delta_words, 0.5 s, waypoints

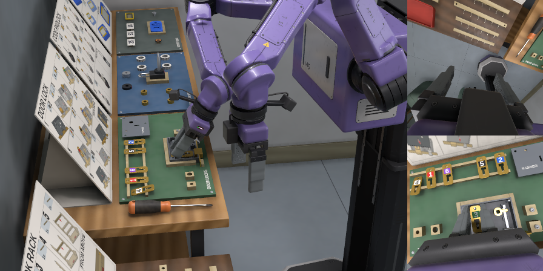R -85 967 1545, -54 84 -6, -12 0 99, 25. L 75 750 1115, 0 100 0, -27 0 96, 94. Base. Camera 993, -1 51 86, 100 1 0

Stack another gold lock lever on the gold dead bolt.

R right 0 open 15 L right 0 B500500500
